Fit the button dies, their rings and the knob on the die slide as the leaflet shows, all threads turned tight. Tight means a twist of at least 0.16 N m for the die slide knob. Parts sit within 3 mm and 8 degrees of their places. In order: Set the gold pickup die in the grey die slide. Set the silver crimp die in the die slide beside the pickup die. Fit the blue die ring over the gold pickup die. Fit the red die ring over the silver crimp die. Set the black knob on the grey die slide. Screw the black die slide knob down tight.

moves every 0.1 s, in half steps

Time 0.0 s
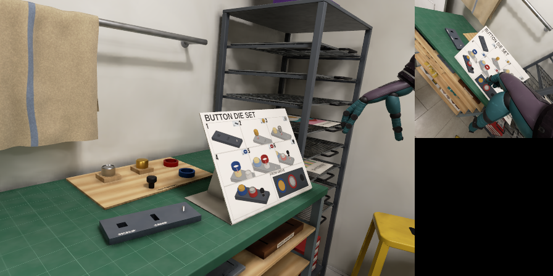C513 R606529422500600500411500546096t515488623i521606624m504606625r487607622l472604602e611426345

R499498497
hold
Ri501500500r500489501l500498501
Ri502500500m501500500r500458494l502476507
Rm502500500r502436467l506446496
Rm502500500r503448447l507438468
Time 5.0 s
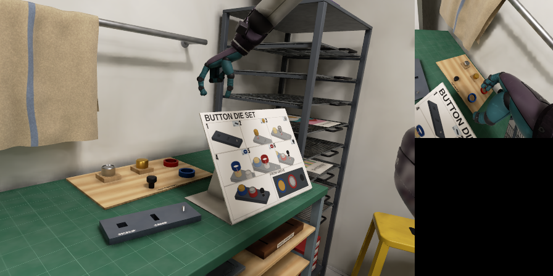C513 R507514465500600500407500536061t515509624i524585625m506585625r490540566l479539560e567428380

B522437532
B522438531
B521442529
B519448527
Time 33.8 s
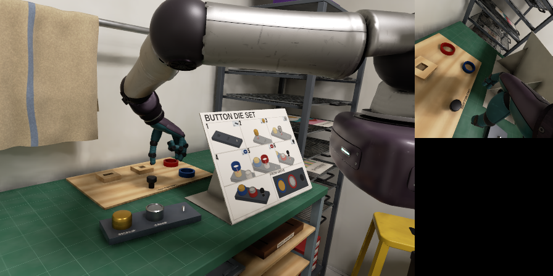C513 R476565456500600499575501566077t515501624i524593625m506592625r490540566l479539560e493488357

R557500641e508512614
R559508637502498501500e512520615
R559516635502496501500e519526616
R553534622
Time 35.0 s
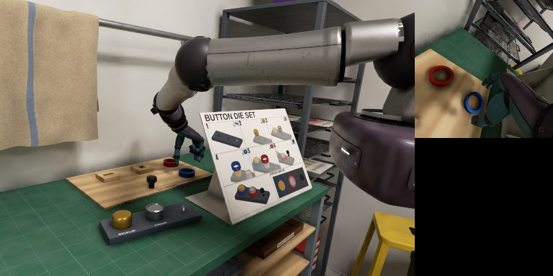C513 R489577490500600500574500567077t515501624i524593625m506592625r490540566l479539560e498497389

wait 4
R502498497
hold
hold
hold
R501512498
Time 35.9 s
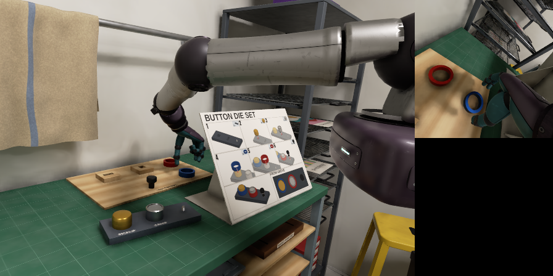C513 R489577489500600500574500567077t515501624i524593625m506592625r490540566l479539560e498497389

R501526498501500498500
R502540497
R502546497t500505500i500495500m500495500
R503544499
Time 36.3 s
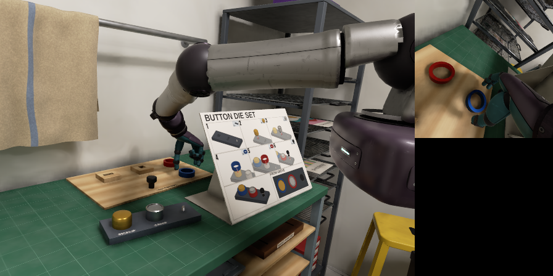C513 R489582489501600500574499567075t515501624i524592625m506592625r490540566l479539560e499500390

R503538499t500505500i500495500m500495500
R503524499t500505500i500495500m500495500
R501512498i500498500m500498500
Rt501514499i499493500m500493499r500500498l500501498
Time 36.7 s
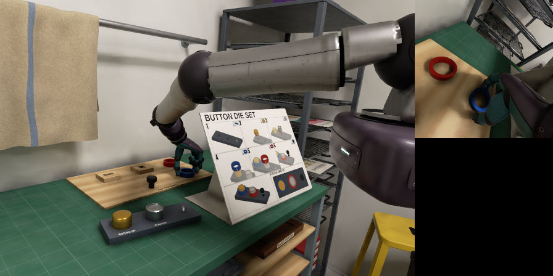C513 R489587489501600500574499567062t515508624i524585625m506585625r490540566l479539560e500503391

Rt500504500i500498500m500498500r500501500l500500499
Rt501513499i499492499m500492499r500500498l500500498
Rt501523496i499486499m500488498r500500497l500500497
Rt502533493i499482498m500484497r500500497l501501497
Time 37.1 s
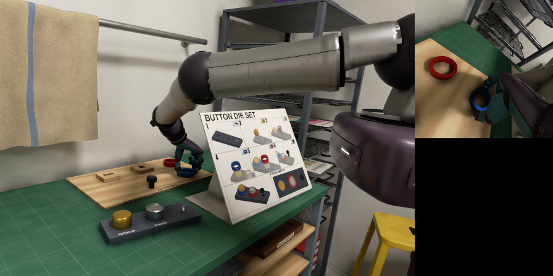C513 R489587489501600500574499567052t515514624i523582625m506581625r490540564l478539557e500503391

Rr500500497
Rt503534491i499481497m500483496r500500497l501501498
Rt503534491l500500498
Rr500500497l500500498
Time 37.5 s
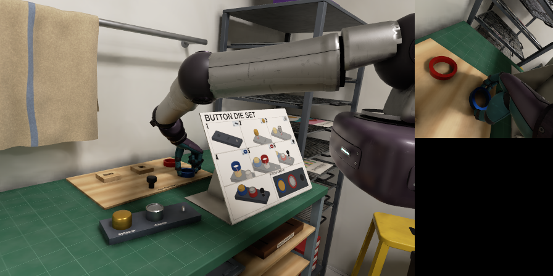C513 R489587489501600500574499567050t515515624i524581625m506580625r490540560l479540554e500503391

Rm500482496r500501497l500500498
hold
hold
R501480498500498500500i498481497r500501499l500501499
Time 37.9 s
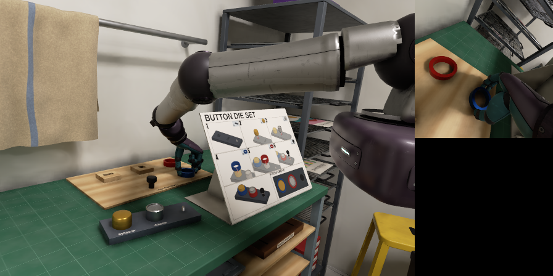C513 R489587489501600500574499567050t515515624i524581625m507580625r490541557l479540552e500503391

R500458496500494500500e489478484
R494426487500486500500e480454461
R487406473500480500500t504534491r499501499l500501499e474438441
R473400445500472500500e468426416
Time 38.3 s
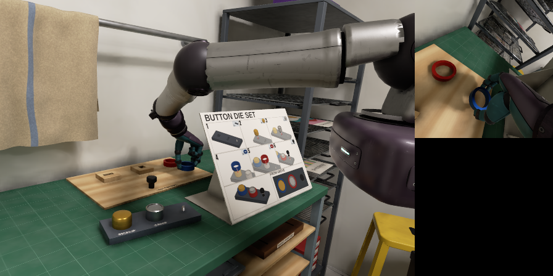C513 R489578488501600500570500571050t515515624i524581625m507580625r490542557l478541552e497498386

R459410419500468500500e470428395
R446434395500466500500
R439456380500466500500
R436476374500466500500
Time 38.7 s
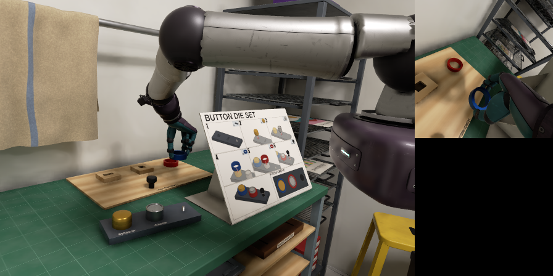C513 R481567474500600500556500583050t516515625i524581625m507580625r489542556l478542551e493487369

R434488370500464500500
R434494370500464500500e504476382
R435498368500464500500e510482383
R437498368500466500500e516486385
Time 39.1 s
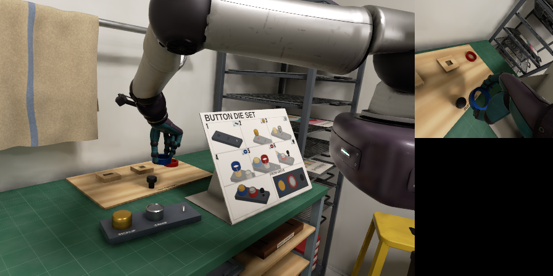C513 R470565453500600501539499592050t516515625i524581625m507580625r489542556l478542551e494482350

R441500365500466500500e521484392
R447500364500464500500e528480392
R453500361498464499500e533478396
R463498358497464501500e539474397
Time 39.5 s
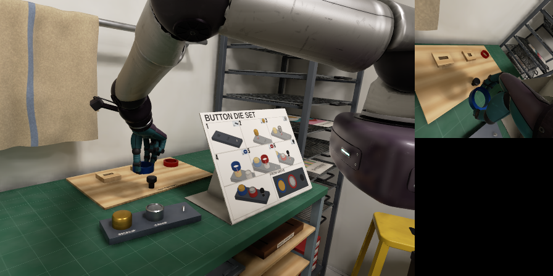C513 R461565432500600501521499598050t516515625i524581625m507580625r489542556l478542551e498479332

R473498357497464501500
R487504357499464502500
R499512360500466500500
R508530375500468500500
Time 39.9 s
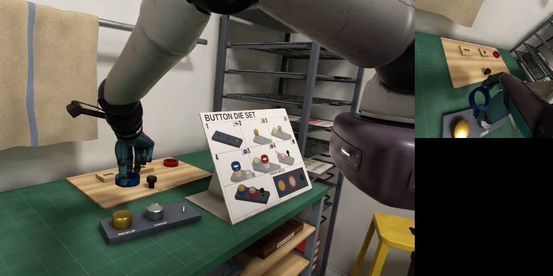C513 R458566409500600500502500600050t516515625i524581625m507580625r489542556l478542551e505474316

R511548398500472500500
R508556432500478500500
R505552463500486500500
R502534485500492500500
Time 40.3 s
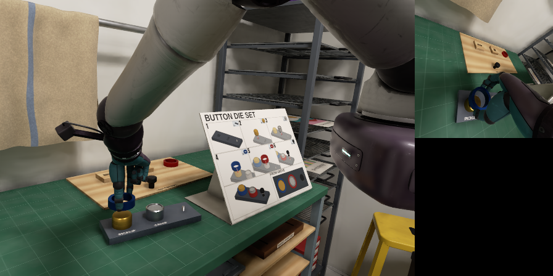C513 R459574396500600501489499599050t516515625i524581625m507580625r489542556l478542551e510476308

R503520495t502535490r500501500
hold
hold
hold
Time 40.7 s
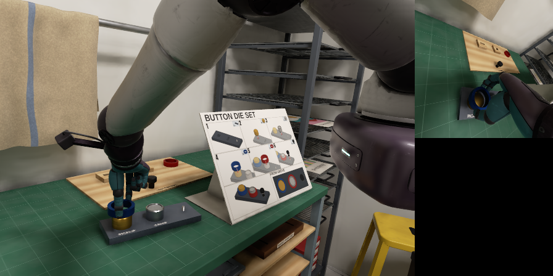C513 R459576395500600500487500599050t516515624i524581625m507580625r490543556l478542551e510477308

hold
hold
hold
hold
R502498504
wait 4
R503500502499500497500
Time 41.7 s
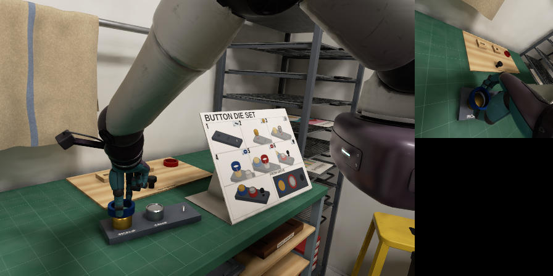C513 R459576395500600500487500599050t516515624i524581625m507580625r490543556l478542551e510477309

R505502503
R505508503500500496500
R503510502
R503514502
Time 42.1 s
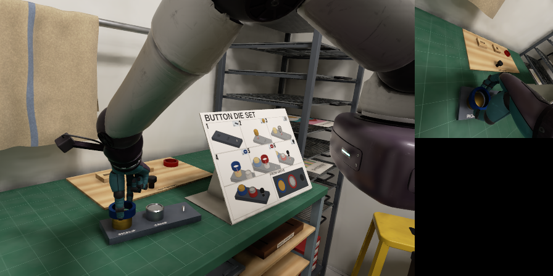C513 R459578396502600501487500599050t516515624i524581625m507580625r490543556l478542551e510478309

R502514501
R503514502
R503514502
R503514502
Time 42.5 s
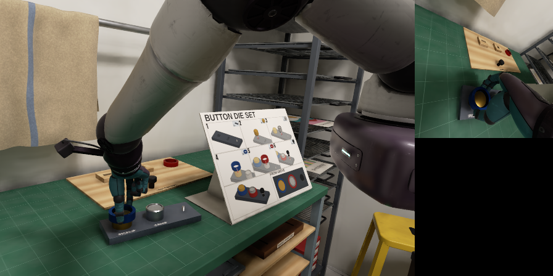C513 R460580395502600501487500599050t516515624i524581625m507579625r490543556l478542551e509480309

R503514502t501535491
R502514501e497520501
R502514501e497520501
R503514502e500518500
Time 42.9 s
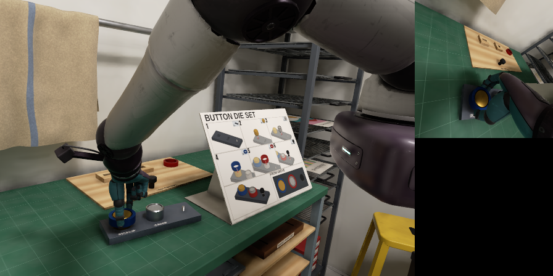C513 R459582395502600501487500599050t516514624i524581625m507580625r490543556l478542551e509482309

R503514502e497516501
R503514502e500512500
R503512502t502534491i497482497m499483495e497512501
Re499512502
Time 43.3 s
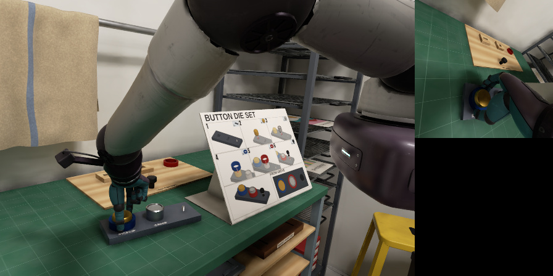C513 R459585395502600501487500599050t515514624i524580625m506579625r490543556l478542551e509484309

hold
hold
R503504502
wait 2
Rt501518497i499491499m500492498
R503502502t501500500i500500501m500499500
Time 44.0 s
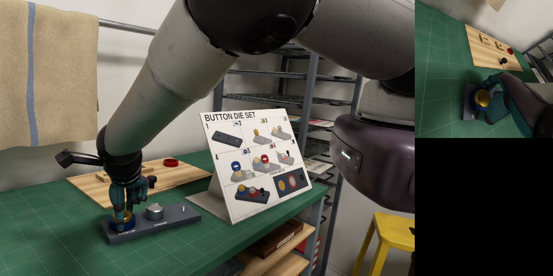C513 R459585396502600501487500599051t515513624i523580625m506579625r490543556l478542551e509484309

Rt500498500i500502500m500502500
Rt500497500i500504500m500504500
Rt500490499i500511499m500511500r500499502l500499501
Rt500490500i500509500r500500504l501498505
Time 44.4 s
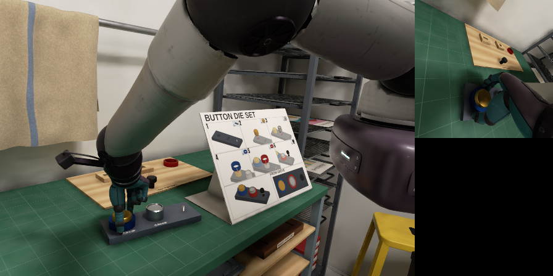C513 R460585396502600501487500599066t515506624i523588625m506587625r490542557l478541552e509484309

Rt500494500i500503500m500505500r500499505l500499503
Rt499500500r500499503l501498506
R502496501t500498500i500502500m500503500r500497504
R502480501t500498500r500498504
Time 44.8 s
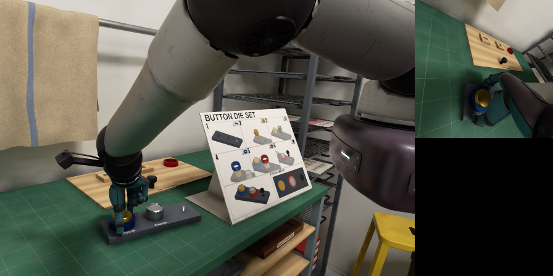C513 R459585396502600501487500599073t515502624i523591625m506591625r490540563l479539558e509484309

R502460501l500500502
R502440504r500500502
R502428511499498502500r500500502
R502422537499496502500
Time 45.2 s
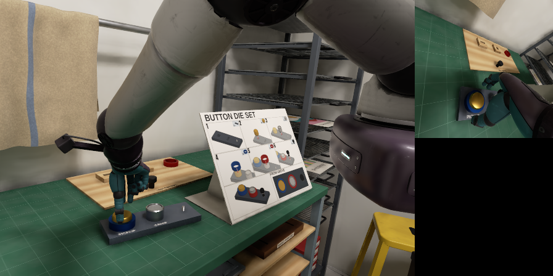C513 R459576396502600500486500599077t515501624i523593625m506593625r490540566l478539559e510479309

R501420569499494502500
R500434604500494500500
R499452628500492500500
R498472641500492500500
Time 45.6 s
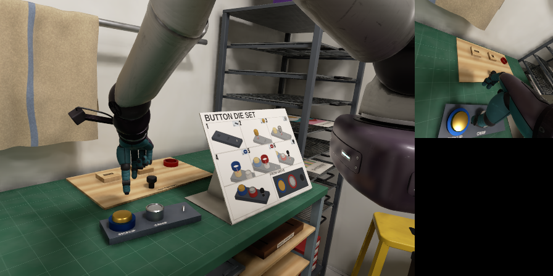C513 R459567412502600500483500599077t515501624i523593625m506593625r490540566l478539559e506468319

R498484648499492502500
R497492650499492502500e460480638
R498496653501490503500
R498498653501490503500
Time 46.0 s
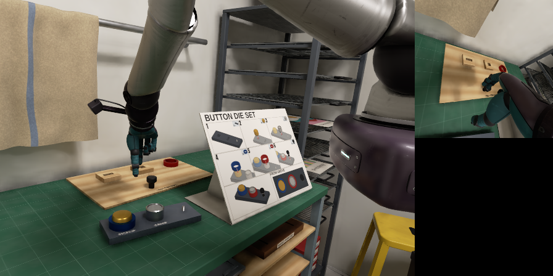C513 R458565435502600500478501598077t515501624i523593625m506593625r490540566l478539559e499463340

R500498652502492501500
R502498653502492501500
R506498651501492503500
R510498651501492503500
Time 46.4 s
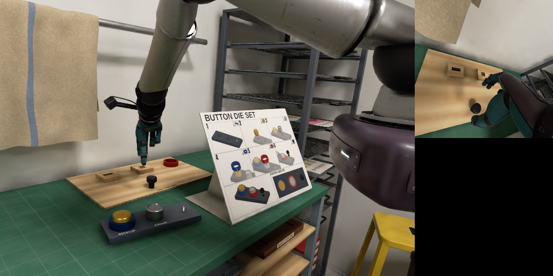C513 R457566458501600500474500596077t515501624i523593625m506593625r490540566l478539559e497463363

R513498651501492503500
R518498651501492503500
R524498648499490502500
R534498647499490502500
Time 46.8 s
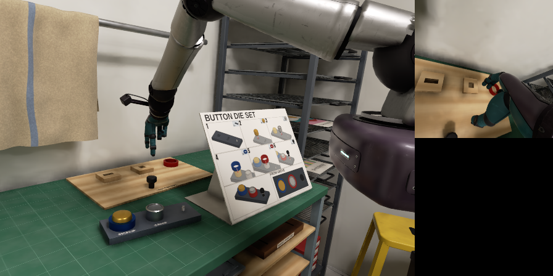C513 R459566482501600500469501595077t515501624i523593625m506593625r490540566l478539559e500465386

R542498646501492503500
R553504640501492503500e555542623
R557512634501492503500
R556532616502492501500
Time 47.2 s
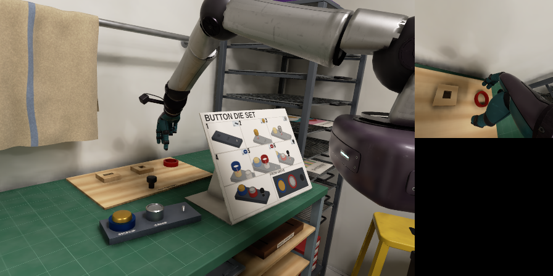C513 R467567504500600499465501594077t515501624i523593625m506593625r490540566l478539559e508471406

R549548595502492501500
R534556562
R521552535
R509536515
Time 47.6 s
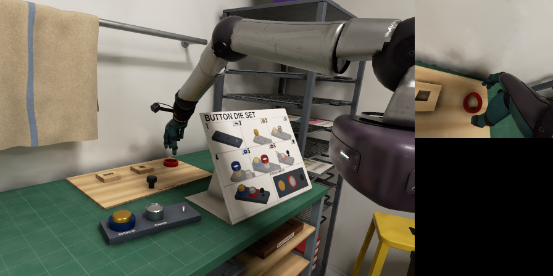C513 R472575514500600499462501592077t515501624i523593625m506593625r490540566l478539559e515481418

hold
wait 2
R502498497
hold
hold
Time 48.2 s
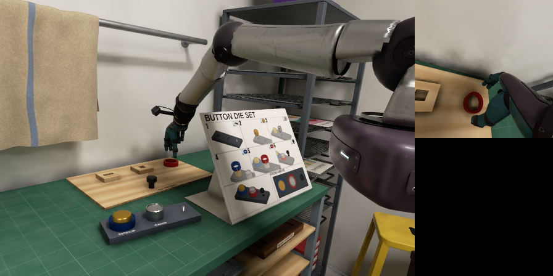C513 R472577515500600500462500592077t515501624i523593625m506593625r490540566l478539559e516483419

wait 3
R500496496
R502496494
hold
R500498496
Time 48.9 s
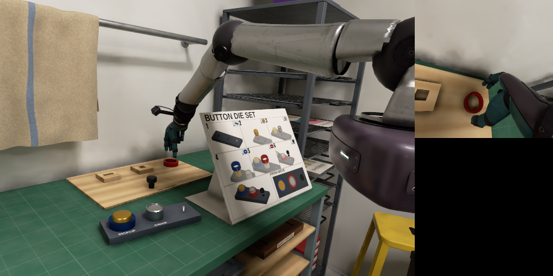C513 R472577514500600500462500592077t515501624i523593625m506593625r490540566l478539559e516483418

hold
hold
hold
R501510498
R501524498
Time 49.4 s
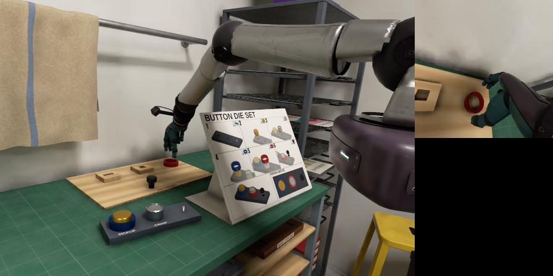C513 R472578514500600500462500592077t515501624i523593625m506593625r490540566l478539559e516483418

R503540499
R503546499t500506500i500495500m500495500
R504544498
R502536497t500506500i500495500m501495500
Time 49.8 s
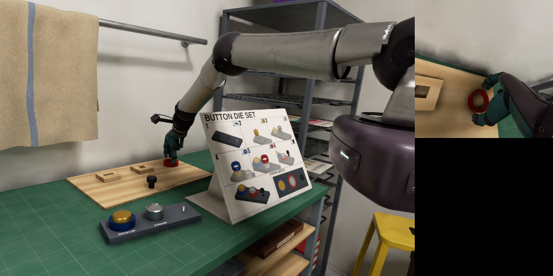C513 R472585514500600500462500592068t515506624i523588625m506589625r490540566l478539559e516489419

R502524497t500505500i500495500m501495500
Rt500508500m500496500r500501499l501500500
Rt500502500r500501500
Rt500509500i500496500m500496500r500500499l501500499
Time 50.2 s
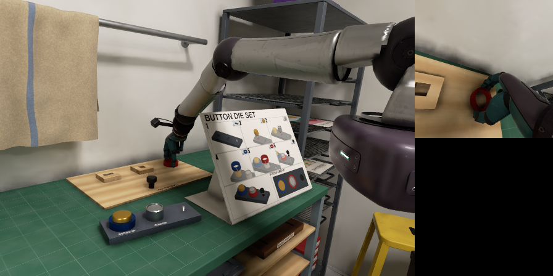C513 R472587514500600500462500592058t515511624i523584625m506584625r490540566l479539559e517492420

Rt501518498i500490500m500490499r500500497l500500498
Rt502531494i499484498m500485497l500500497
Rt502533492i499483498m499483496r500500497
Rt502534491i498481497m499481496r500500497l501501498
Rl501501498
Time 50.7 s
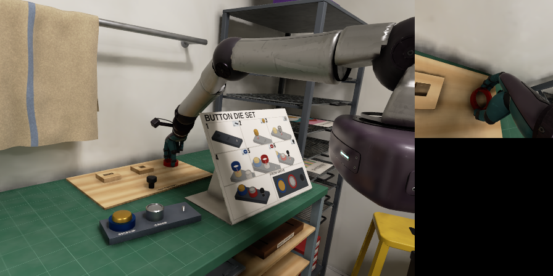C513 R472587514500600500462500592051t515515624i523581625m506581625r490540562l479540556e517492420

Rr500500497l501501498
Rt503534491i499482497l500500498
Rr500501497l500500498
hold
Rr500501498l500501498
R501494498
R501480498500502500500r500501498
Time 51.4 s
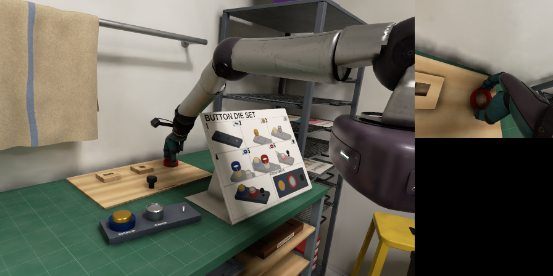C513 R472587514500600500462500592051t516515624i524580625m505581625r490541557l478541552e517492420

R500458496500506500500
R500428486500516500500
R499406468500528500500t502534490r499502499l500501499
R493400441500538500500
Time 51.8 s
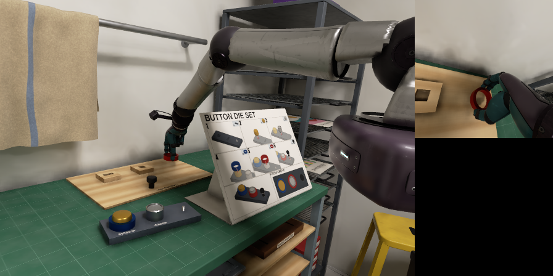C513 R471579513500600500468500595051t516515624i524580625m505581625r490542556l478541551e513485416

R490408411500544500500
R488430385500548500500
R486450370500548500500e424478340
R485470360501550498500e431506337
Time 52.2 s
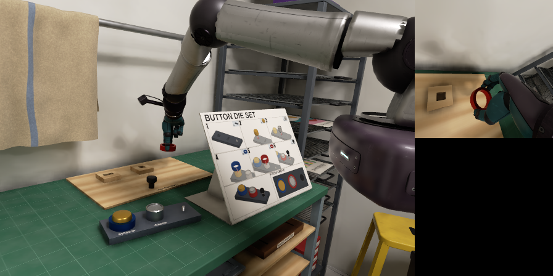C513 R469567498499600499492501600050t516515624i524580625m506581625r490543556l478542551e502475396

R483482356501550498500
R482490353501550498500
R485496353500550500500
R487498352500550500500
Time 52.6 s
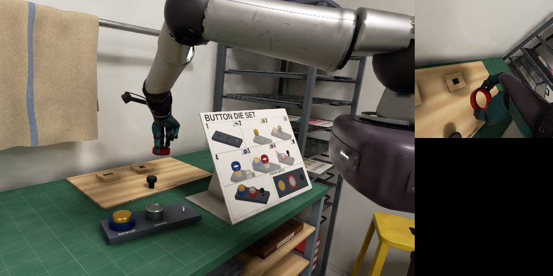C513 R467565475499600500518500598050t516515624i524580625m506581625r490543556l478542551e494478372

R489500353501548498500
R492500353501544498500e496526379
R495500352499536497500e505518380
R501500354e514508378
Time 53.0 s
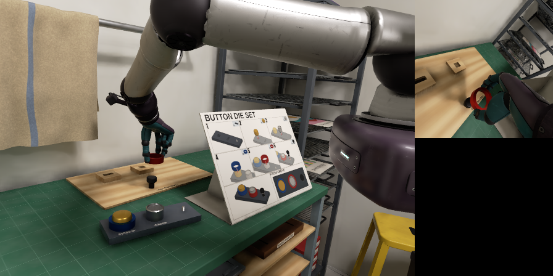C513 R465565453499600501541500591050t516515624i524580625m506581625r490543556l478542551e493481352

R508500353498512499500
R520500354
R528500356
R540506359
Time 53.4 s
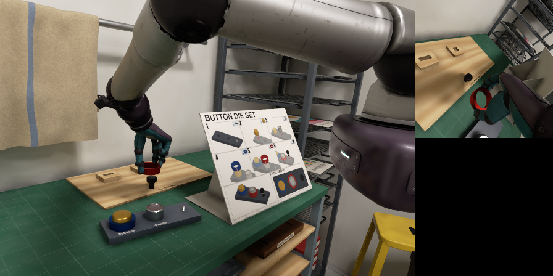C513 R467565430499600500546500589050t516515624i524580625m506581625r490543556l478542551e498479332

R549514367
R549532386
R541548410e537522424
R529556440e522530455
